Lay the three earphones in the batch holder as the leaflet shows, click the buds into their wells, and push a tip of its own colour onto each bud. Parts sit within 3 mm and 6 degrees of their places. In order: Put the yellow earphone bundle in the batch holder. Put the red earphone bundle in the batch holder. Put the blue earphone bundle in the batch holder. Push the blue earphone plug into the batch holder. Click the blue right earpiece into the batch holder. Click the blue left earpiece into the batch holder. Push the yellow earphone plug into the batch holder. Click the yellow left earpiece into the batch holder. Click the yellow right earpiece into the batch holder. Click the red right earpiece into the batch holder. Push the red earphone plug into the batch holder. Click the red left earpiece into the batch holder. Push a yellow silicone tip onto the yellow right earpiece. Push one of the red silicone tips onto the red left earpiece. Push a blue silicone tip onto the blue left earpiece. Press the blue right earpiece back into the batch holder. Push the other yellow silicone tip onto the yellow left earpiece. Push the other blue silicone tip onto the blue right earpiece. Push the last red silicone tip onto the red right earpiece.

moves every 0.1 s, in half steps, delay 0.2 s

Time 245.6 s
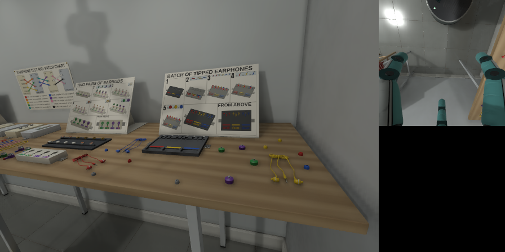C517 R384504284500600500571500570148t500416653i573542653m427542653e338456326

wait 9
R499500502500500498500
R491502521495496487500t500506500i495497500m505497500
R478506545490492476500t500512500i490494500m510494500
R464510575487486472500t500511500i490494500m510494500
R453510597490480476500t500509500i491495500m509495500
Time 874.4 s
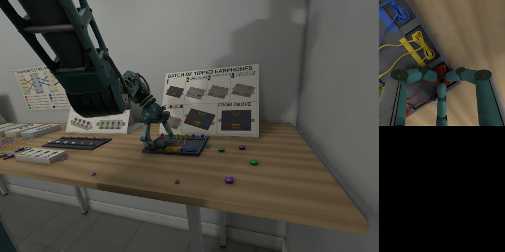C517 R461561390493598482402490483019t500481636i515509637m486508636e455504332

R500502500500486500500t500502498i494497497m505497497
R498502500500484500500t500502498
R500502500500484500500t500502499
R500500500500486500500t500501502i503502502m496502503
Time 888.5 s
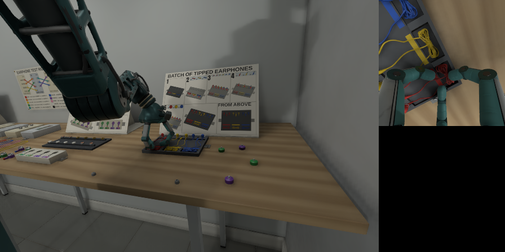C517 R462561391495599485403492475031t500476636i520512636m479512637e455506330

R499484496
R500488498500502500500
hold
hold
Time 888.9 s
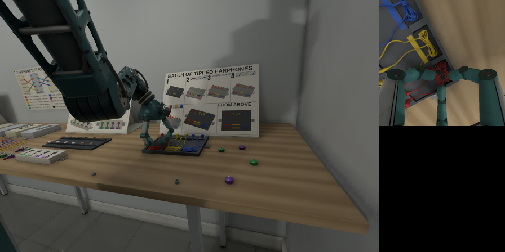C517 R462558391495599486403492476030t500476636i520512636m479512637e455506330

hold
R491484506507502496500t500503500i498499500m503498499
R483470513515504494500t500508500i493496500m508496500
R476474519521504495500t500501499i498499499m502499498
R476488519519504495500t500505497i492495495m508495495
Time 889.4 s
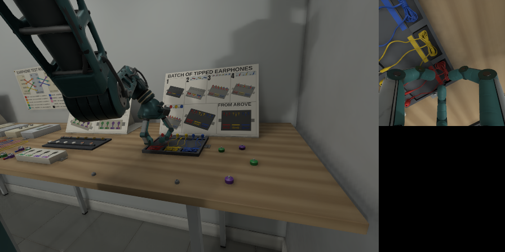C517 R461556391496599487403493477029t500477636i520511636m480512637e455506330

R485496512512504497500t500503500i497498500m503498500
R493500504t500503501
Rt500502502i498499503m502499503
R500500500500500500500t500501500i499499500m501499500
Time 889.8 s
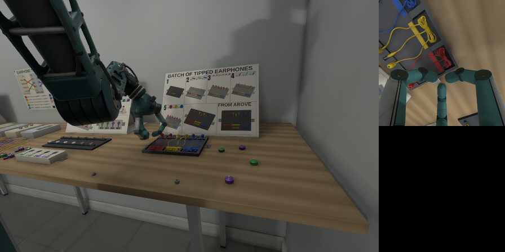C517 R457553395499600500402499480014t500483635i513507634m487507634e452507328

R502500500t500507496i491495494m509495494
Rt500502500i499500500m501500500
Rt500502499i496498498m504498498
Rt500499502i503502503m497502503
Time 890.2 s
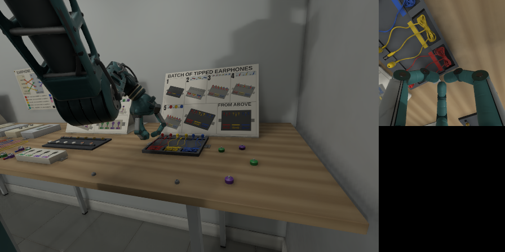C517 R457553395499600500402499480008t500486635i510506635m490506635e452507328

R503502497498500500500t500496501i505503502m495503502
R519516485485500504500t500491501i510506502m490506502
R532532473471500509500t500490501i509505501m490506501
R528540478477500508500m493504500
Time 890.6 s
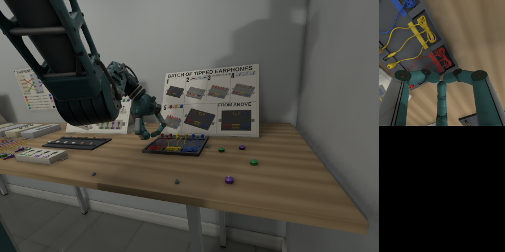C517 R457553395499600499402499480011t500486636i512507636m489507636e452507328

R512538491i503502500
R501524496498500500500t500499500
hold
R500502500500498500500
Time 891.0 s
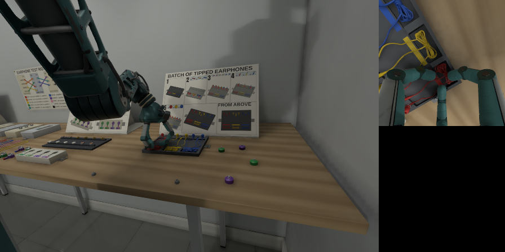C517 R462561391495599485402492481028t500477637i519511637m480511636e455506330

R500502502500496500500
R500502502500496500500
R500502502500496500500
Rm499501501
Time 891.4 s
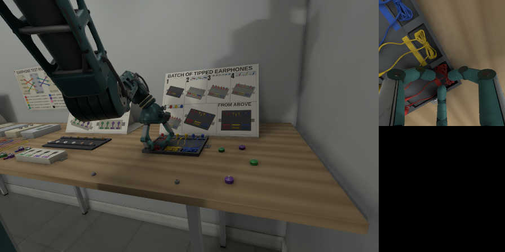C517 R462561391495599485403492479028t500477636i519511636m481511636e455506330

hold
R500498500m499501502
R500496500
R500492500
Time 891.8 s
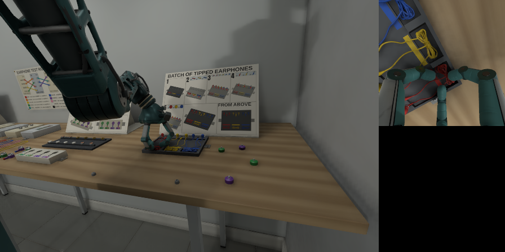C517 R462561391495599485403492478028t500477636i519511636m481511636e455506330

R500488502
R500490502
R500494500m500500499
hold
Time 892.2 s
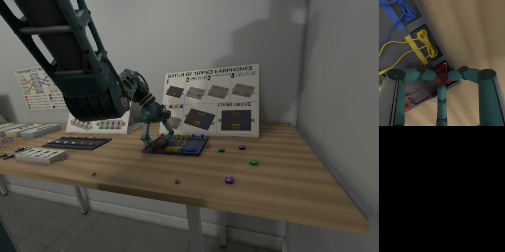C517 R462559391495599485403492478029t500477637i519511636m480512637e455506330

hold
R503480512502500500500t500503500i498499500m503498500
R507462527504500499500t500509500i496498500m508496500
R511468551509502496500t500505500i496498500m504497500
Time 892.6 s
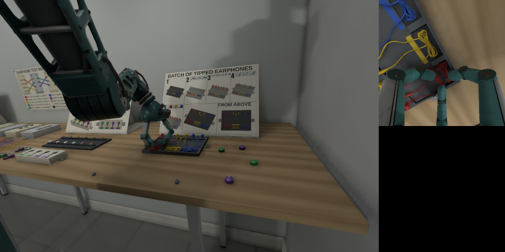C517 R462559391495599485403492478029t500477637i519511636m480512637e455506330

R515486568515504494500t500504500i496498500m505497500
R516496570517504496500t500503500i496497500m504498500
R514498562515502496500t500504500i496498500
R513498550512502497500t500501499i497498499m503498498
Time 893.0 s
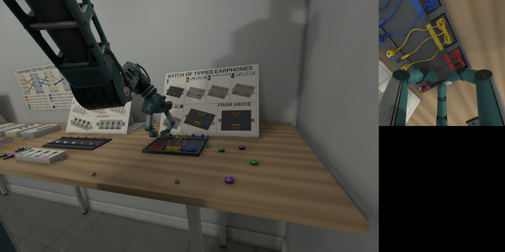C517 R465554404498600494402497479015t500484637i514508637m487508637e455500338

R509498537t500505496i492495494m508495494
R505500519504500499500t500501499i498499499m502499499
Rt500504499i496498498m504498498
Rt500498502i503502503m496502503
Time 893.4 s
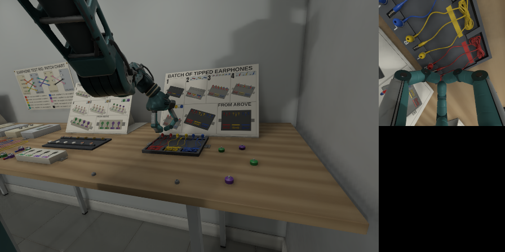C517 R467553412499600499402499480004t500488634i509505634m492504634e456496343

hold
hold
hold
hold
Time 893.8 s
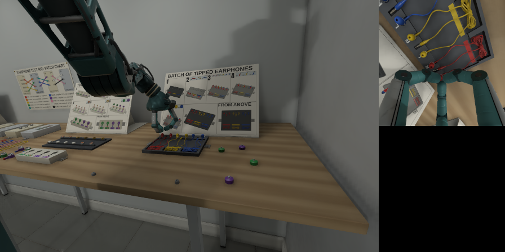C517 R467553413500600500402500480008t500487636i511506636m490506636e455496343

R492518492517500494500t500505500i496498500m504498500
R485536483530500490500
R487540483527500491500t500505500i496498500m504498500
R494528493514500497500t500504500i496498500m504498500
R505518497t500504500i496497500m504498500
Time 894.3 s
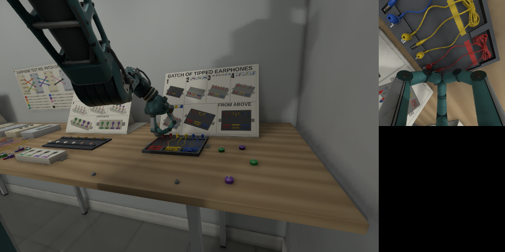C517 R465557411503599511402505480003t500491636i509505636m491505636e454502336

R514510497t500503498i495497497m505497497
R519504495500500500500t500508494i488493490m512493490
R521502495t500513490i482489483m519489483
R518496497500502500500t500514488i480488480m521488480
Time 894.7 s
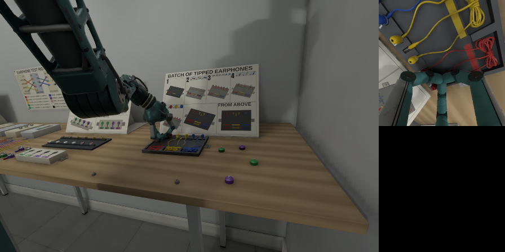C517 R465561410505598517402508480000t500494636i507504638m493504638e454505331

R508490500i481489481
R502490501m519489481
hold
hold
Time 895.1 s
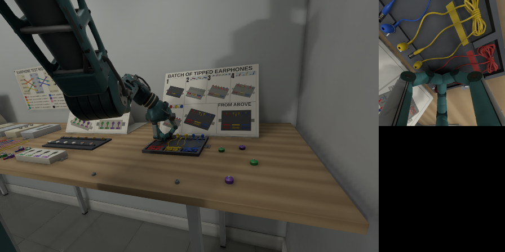C517 R468560410505598517402509481000t500494636i506503637m494503637e455505331

Rt500513490i483490484m518490484
Rt500508493i488493489m512493489
R500496502498500500500t500504496i493496494m507496494
R498478507488500503500t500500499i498499498m502499498
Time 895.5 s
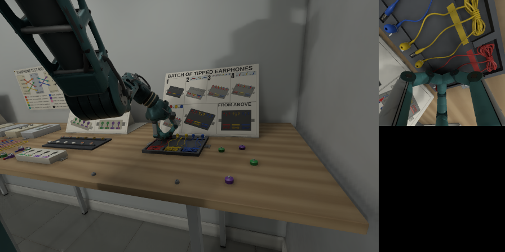C517 R468559410505598517402508481000t500494636i506503637m494503637e455505331

R497462513479500507500
R494466518477500508500i498499498
R494484518479500507500t500501499
R495494512
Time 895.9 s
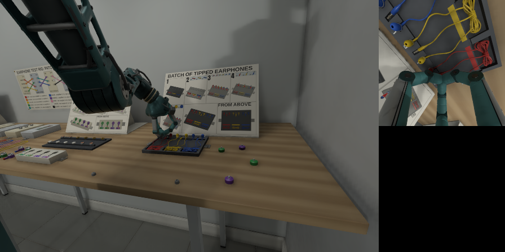C517 R468555411503599510402505480000t500493636i507504637m493504637e455502336

R499498504496500501500
R500500498
hold
hold
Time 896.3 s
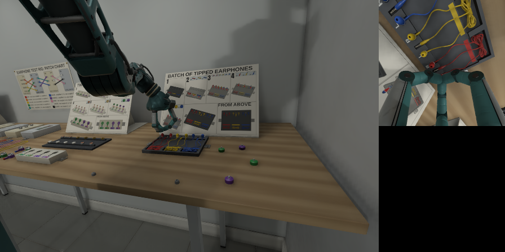C517 R467553413500600500402500480000t500492636i507504637m493504637e455495344

hold
R529508499500486500500
R553516497500474500500t500498499i501500498m499500498
R548528496500478500500t500492500i506503499m494503499
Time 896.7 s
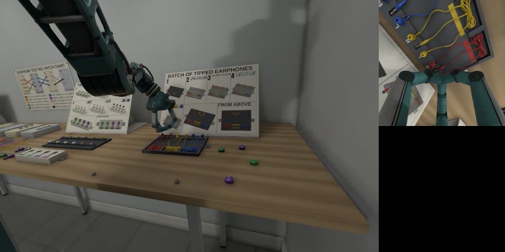C517 R467553413500600500402500480000t500492636i507504637m493504637e455495343

R526534497502490500500t500489501i509505500m491505500
R508530498
R500522500
R500520498498500500500t500499500m494504505
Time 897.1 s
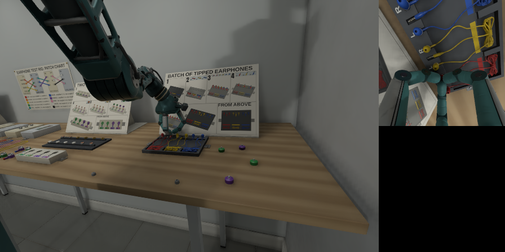C517 R475558413500600501406500467013t500483636i513508636m489506633e460498340

Rm493504507
Rt500501500m492505509
Ri499500500m491505511
Rt500501500m490505512
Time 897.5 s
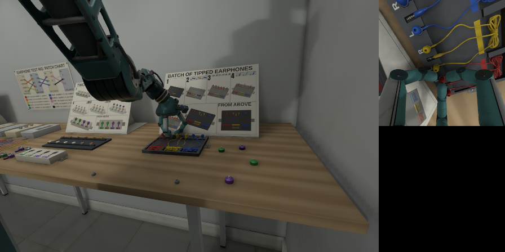C517 R475559413500600501406500467017t500481637i516509636m489506630e460498341

R501516498t500501500m490506513
Rm488507513
Rm487507513
R501518498t500503500i498499500m493504510
